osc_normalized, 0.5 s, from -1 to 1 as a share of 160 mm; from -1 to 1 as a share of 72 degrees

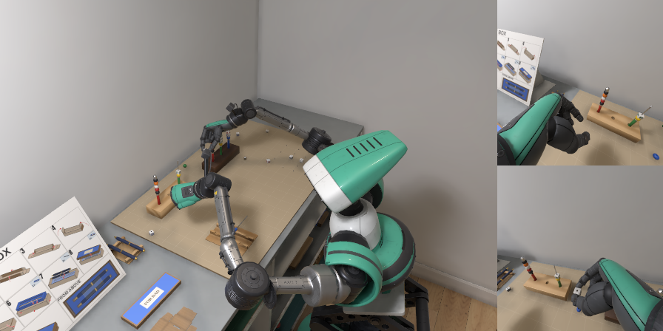R 663 -244 178, 18 62 -76, 96 -28 0, 2, tips 16 34 124, 16 59 125, 7 44 67, -10 41 60, -21 40 54. L 652 20 163, 28 -59 -76, -89 -46 3, 12, tips 15 -28 125, 15 -65 126, 6 -44 74, -10 -40 66, -22 -39 59. Base. Camera 158 1044 1092, 21 -78 -58, -97 -26 1

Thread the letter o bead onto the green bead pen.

[0.444, 0.294, 0.095, 0.000, 0.000, 0.000, 1.00, -0.005, 0.016, -0.005, 0.001, -0.012, 0.001, 0.000, 0.010, -0.019, -0.006, 0.006, -0.017, -0.002, 0.008, -0.018, 0.000, 0.000, 0.000, 0.000, 0.000, 0.000, 0.76, 0.000, 0.000, 0.000, 0.000, 0.000, 0.000, 0.000, 0.000, 0.000, 0.000, 0.000, 0.000, 0.000, 0.000, 0.000, 0.000, 0.000, 0.000]
